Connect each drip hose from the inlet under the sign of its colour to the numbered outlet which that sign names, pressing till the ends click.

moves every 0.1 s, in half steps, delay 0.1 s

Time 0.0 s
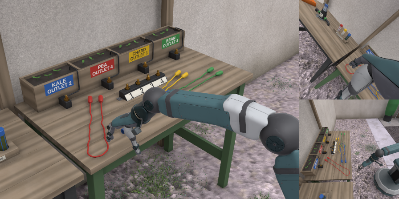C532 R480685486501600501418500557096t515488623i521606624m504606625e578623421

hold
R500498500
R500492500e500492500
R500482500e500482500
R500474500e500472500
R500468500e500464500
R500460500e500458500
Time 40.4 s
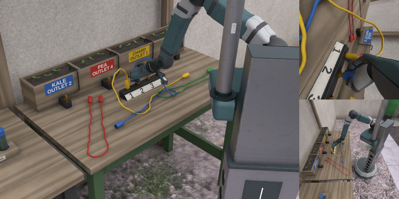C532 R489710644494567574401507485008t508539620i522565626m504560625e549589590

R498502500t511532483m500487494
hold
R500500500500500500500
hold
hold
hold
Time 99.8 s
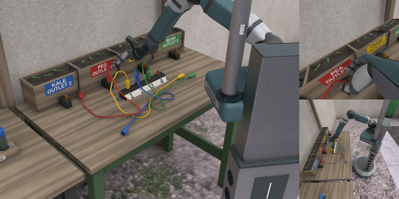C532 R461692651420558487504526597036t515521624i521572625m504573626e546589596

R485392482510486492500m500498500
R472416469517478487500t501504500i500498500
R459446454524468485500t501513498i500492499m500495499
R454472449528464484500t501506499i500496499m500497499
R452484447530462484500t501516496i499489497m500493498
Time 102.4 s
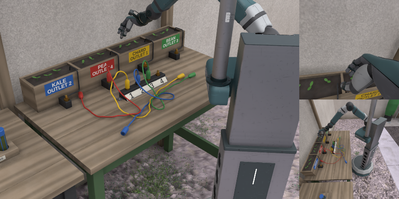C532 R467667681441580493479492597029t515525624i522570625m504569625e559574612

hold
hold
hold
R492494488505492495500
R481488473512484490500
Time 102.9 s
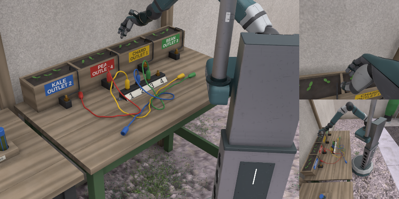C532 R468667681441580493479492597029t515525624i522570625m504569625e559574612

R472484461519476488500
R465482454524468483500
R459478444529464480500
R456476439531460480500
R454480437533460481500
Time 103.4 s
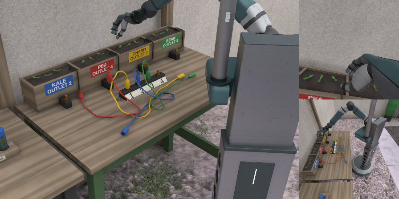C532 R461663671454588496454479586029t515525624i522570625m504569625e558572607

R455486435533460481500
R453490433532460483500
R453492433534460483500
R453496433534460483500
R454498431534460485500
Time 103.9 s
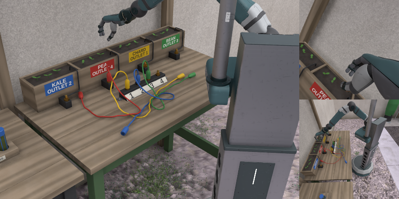C532 R449660655469594511422468554029t515525624i522570625m504569625e554571600

R454500429536460485500
R454500429536460487500
R454502431537460488500
R456506431537462488500
R458518431537462490500
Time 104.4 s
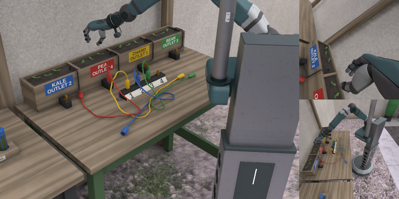C532 R437660638474591532406469510029t515525624i522570625m504569625e548573593

R459534434537462490500
R462562441535466491500
R470590450532470493500
R481608467524478495500
R490616479515486497500
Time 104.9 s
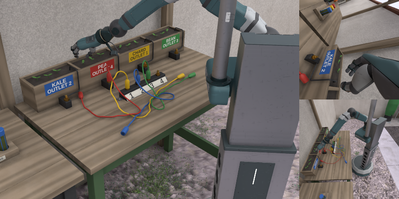C532 R426672623468579552406481470029t515525624i522570625m504569625e539583588

R495616487512490501500
R496612489510492500500
R496596491509492498500
R498578491509494498500
R499554494
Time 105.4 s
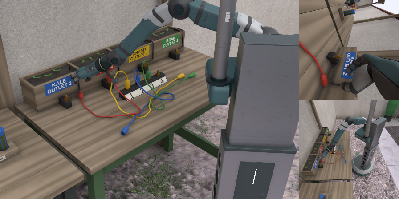C532 R424702619464574558410488459029t515525624i522570625m504569625e530603588

R499534496504498501500
R498516498502498500500
hold
hold
hold
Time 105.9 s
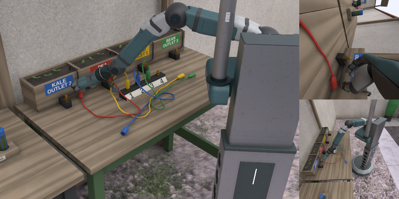C532 R424711618463572559411489457029t515525624i522570625m504569625e528610588

hold
R498514502500500498500
R493530505
R489544512501500496500
R488548516
R492540519500502498500
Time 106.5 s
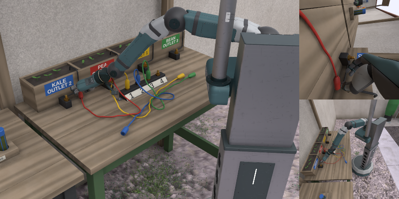C532 R422716620464572559410491457029t515525624i522570625m504569625e527616589

R494530519
R495518513
R498512508
R499506504500500500500
R502502502
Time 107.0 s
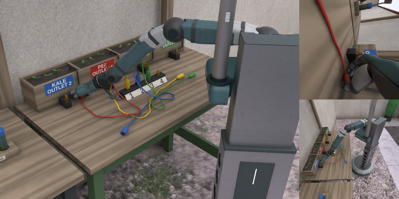C532 R421724624466572560410492458029t515525624i522570625m504569625e527626590

Rm500501500
Rt500505500i500495500m500495500
hold
Ri500495500m500495500
R500502502500500500500t500504500i500494500m500494500
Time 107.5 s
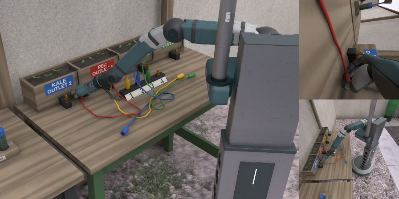C532 R421724624466572560410492458022t515528624i521566626m504565625e527626590

Ri500494500m500495500
Rt500499500i500498500m500494500
R502502500t501507498i500493498m500497499
Rt503524491i499483493m501493496
Rt505539482i499474488m501488493
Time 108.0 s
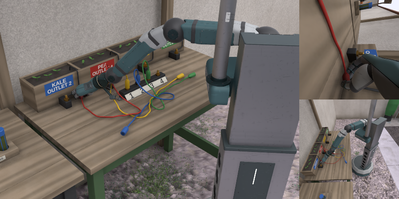C532 R421724624466572560410492458018t515529624i521563626m504560626e527626590

Rt505542479i499472487m501486493
Rt504536484i500477490m500489495
Rt502530488i504481493m500492497
hold
hold
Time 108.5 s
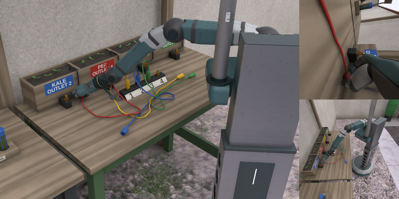C532 R421724624466572560410492458015t516530624i519562625m503559624e527626590

hold
Rt503534484i498479491m501490495
Rt505539480i497475489m501488494
R508502493t505541479i497474488m501487494
R516500485500498500500m501486493
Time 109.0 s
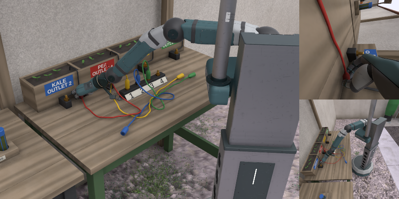C532 R421724624465572560410492458014t514531624i523561625m503560625e527626590

R522500476t506540479
R522500472500496500500t506538481i498476489m501487494
R522500474t505534484i498478491m501489495
R519498478500498500500t504529488i500481493m501491496
R516498483500498498500i502480492
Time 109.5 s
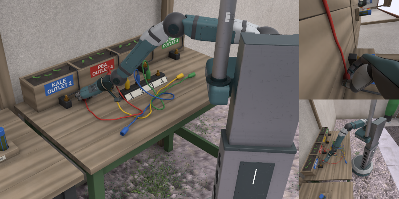C532 R426724618464572559411492456015t514531624i519562625m503560625e527620588

R511500488t502523492i499485495m501493497
R506500493t501508498i499495498m500497499
R503500497500500500500t500499500i499501500m500501500
Rt500497500i499503500m499503500
Rt500496500i499505500m500505500
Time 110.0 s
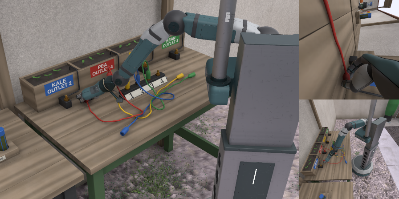C532 R428724616464572559411492455018t514529624i520564625m503561625e527617587

Rt500492500i500510500m500510500
Rt501494500i501508500m501508500
Ri501503500
Rt501500500
hold
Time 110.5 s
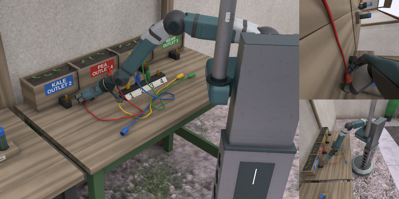C532 R428724616464572559411492455034t515522624i521572625m504571625e527617587

hold
R495498503493506496500t500499500m500501500
R490496506483512492500i500501500
R488496510476516489500
R487496512474518488500
R490498510476518489500
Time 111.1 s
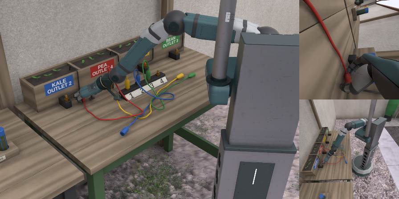C532 R427724617472580553408492462035t515522624i521572625m504572625e527618588

R492500508480516489500
R494500507483514492500
R497500505489510495500
R500500502495506497500
R500500500
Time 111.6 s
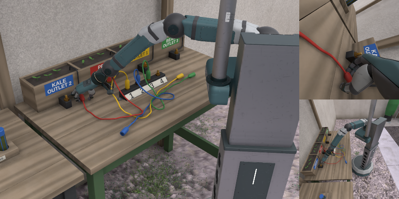C532 R425724618485590541403495476035t515522624i521572625m504572625e527621589

R500500500500500500500
Ri501500500
R500500500
R494498501
R487498501i500501500
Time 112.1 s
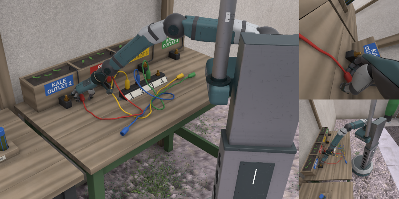C532 R425724618486590540403495477035t515522624i521572625m504572625e527622589

R490500508
R493502513502498498500
R498500510
hold
Ri500499500
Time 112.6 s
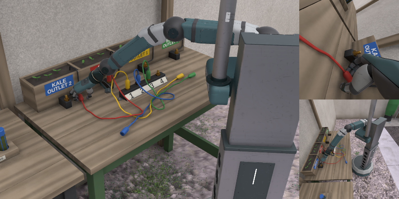C532 R423724620487590541403496476036t515522624i521573625m504572625e527625590

hold
R500500502
R498500502
R496502501
R496502499
Ri500501500
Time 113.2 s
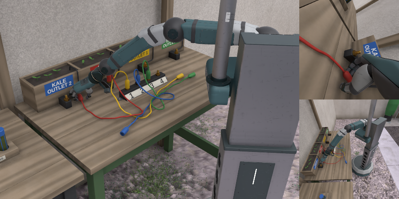C532 R422724620486590541403496476035t515522624i521571625m504572625e527626590

hold
Rt500504500i500496500m500495500
hold
Rt500504500
Rt500504500i500495500m500501500
hold
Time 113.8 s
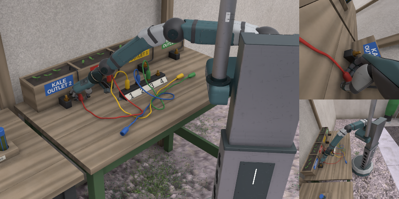C532 R422724620486590541403496476028t515525624i521568625m504568625e527626590

Rt500503500i500495500
Rt500503500i500494500
Rt500503500
Rt500503500i501498499
Rt500506499i500493498m501498500
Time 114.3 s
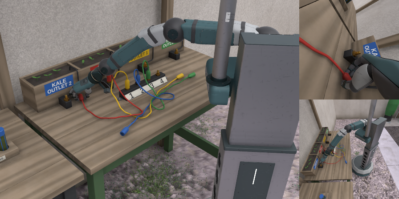C532 R422724620486590541403496476023t515529624i521564626m504570625e527626590

Rt502522492i500483494m501492498
Rt504536483i499473489m501487495
Rt506539480i499470486m500487495
Rt506538480i499468485m500488495
Rt505532485i502472488m500492497
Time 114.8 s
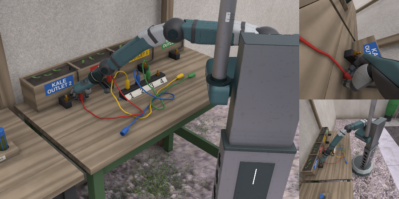C532 R422724620486590541403496476016t515533623i517564625m504565624e527626590

Rt504528488i501474490m500493498
Rt504532485i499472488m500491497
Rt505536481i496471486m500489496
Rt506538479i495470485m501488495
Rt507538480
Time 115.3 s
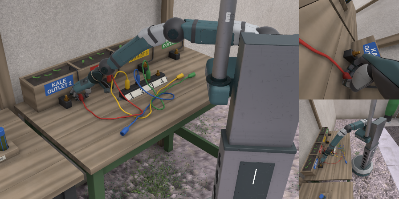C532 R422724620486590541403496476016t514533623i521563626m503565624e527626590

hold
hold
R504480491
R510454482
R517424479495504503500
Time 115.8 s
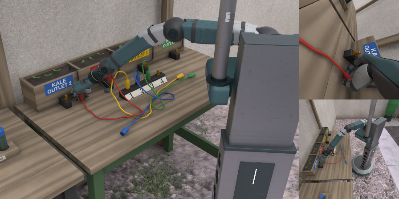C532 R422723620486590541403496476016t515533623i522563626m505565624e527624590

R527406477488512508500t506532485i498473488m500491497
R539392482479520510500t506531486i498474489
R550386488475526511500t507534483i498471487m500490496
R565392502471532512500t506538479i502468484
R579402515468536514500
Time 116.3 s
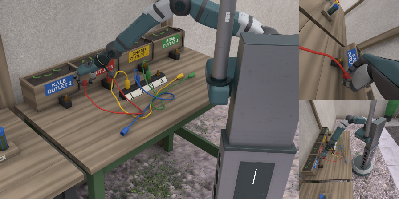C532 R431698614484594531401486490015t517533624i517564626m504563624e533595587

R594424531470538514500i499468484
R605442545472540514500t503538480
R609456552474540515500
R612464559474542515500
R613474565474544515500
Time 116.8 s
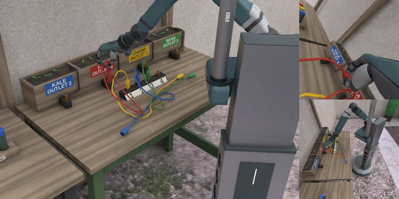C532 R455678621477597512408475529015t517533623i521563626m505564624e551570589

R611482571476544517500
R610490577477546520500
R609496583477548520500
R606502585477548520500
R604506584477548522500
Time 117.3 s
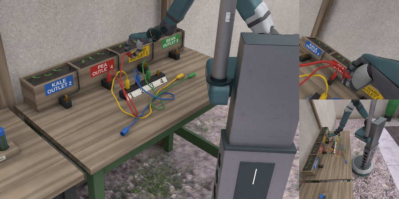C532 R484674639463593503433472569015t516533623i522563626m505564624e565560595

R603506584478548524500
R599506583480548526500
R582510573479546530500
R564514563477544532500
R546518553476540536500
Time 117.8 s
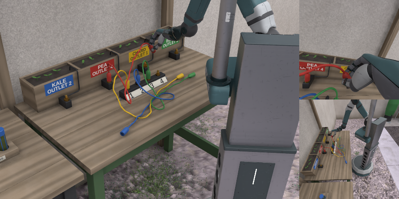C532 R508675658444583504475478594015t516533623i522563626m505565624e573560604

R530520541477538540500
R516522532477534542500t505535482i498470485m500491497
R507522526477528540500t504529487i498474488m500494498
R502520521480524535500t504526489i498475490
R501516515483518529500
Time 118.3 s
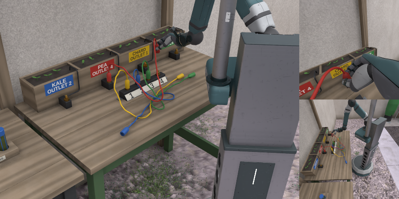C532 R513679669420559510512499599016t515533623i522563626m505565624e571567614

R502512511489514522500m500494498
R500508508493508515500
R501504504497504505500t504528488m500497499
hold
hold
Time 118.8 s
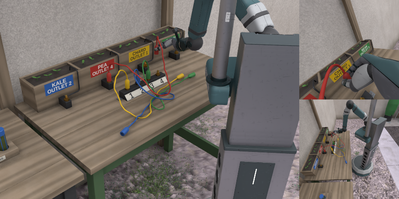C532 R513682671412545514522511597016t515532624i516564626m504564624e568572618

R500498500500500500500
hold
Rt503527488i504475489
R500502498
R502510498502500500500
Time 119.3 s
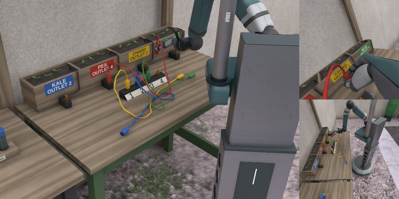C532 R513682671412545515522511597016t515533624i518564626m504564624e568572618

R503524497504498499500i497478490m500494498
R505536495506498499500
R506544491510498500500
R508548490510496500500
R506550491511496498500
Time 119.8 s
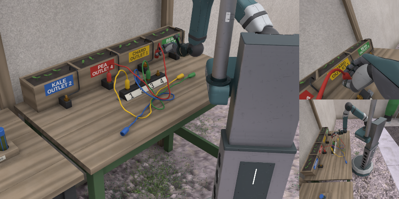C532 R514689670412545516520506598016t513532623i525561625m504566624e565579622

R506546493508498500500t507528489
R505538495504498499500
R503528497
R502522498502500500500
R500516500
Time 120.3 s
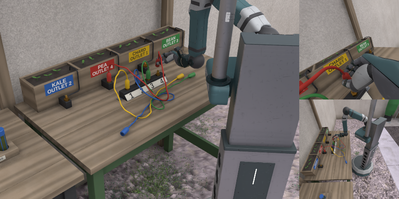C532 R515700669412545517518500598016t514532624i525561625m504566624e561591627

R500516500500500500500t507529488i495478491
R500514500
R502514498
R502514500t507528488i494477490
R500514500
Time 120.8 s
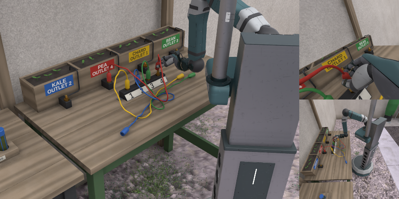C532 R515704668412545517518499598016t515532624i526561626m504566624e559595629

Rt506533484i492474487m500492497
Rt505537482i489472485m500490497
Rt505540479i490468483m501489496
R500510498t505537480i495466482
hold
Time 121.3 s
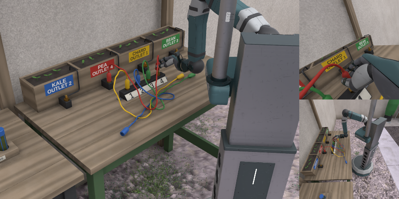C532 R515705669412544517519499598015t519534623i523564626m504565624e559597629

Rt504535481
hold
R501504494
R501490494
R501482496
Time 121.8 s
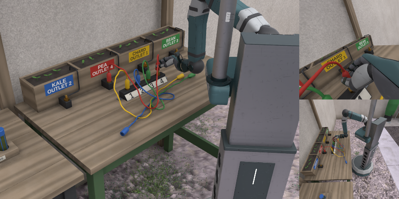C532 R515705669412544517518499598015t520535623i522565626m505565624e559597629

R501486496t502534482i498465483m500492497
R503496495t500528487i498469486m500495498
R503508497t500524490i498472488m500496499
R500514498i498472488
R500516500
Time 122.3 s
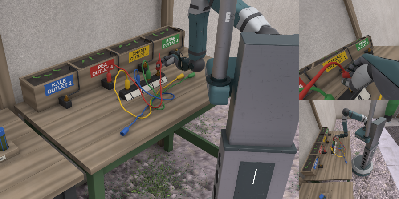C532 R515703668412545517518499598015t517534623i524564626m504565624e559595628

R500512500t504527489m500494498
Rt505531486i496472487m500493498
Rt505535483i497469485m500491497
Rt505538480i497467482m500490496
hold
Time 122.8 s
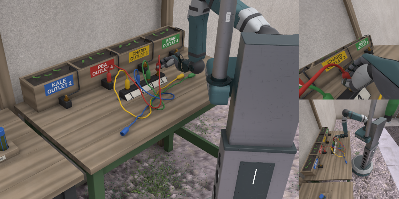C532 R515705668412544517518499598016t517533623i522563626m505565624e559597629

Ri499466483
hold
hold
R501500496
R501488496
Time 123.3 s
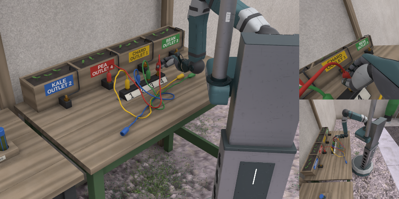C532 R515705668412544517518499598015t517534623i521564626m504565624e559597629

R497484505t504536482i500467484m501492497
R494490511t503529487i500471487m501495498
R494502509t502526489i500474489m501496499
R497512503
R500516500
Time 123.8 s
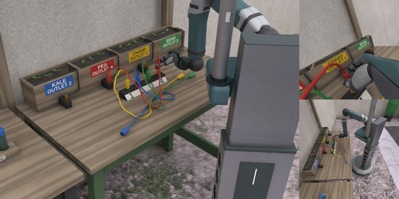C532 R514703669412545517518499598015t516533623i520564626m504564624e560594628

R502514500
R502514500t503530486i501471487m500495498
Rt502534484i501469485m500494498
Rt501537481i500466483m500493498
hold
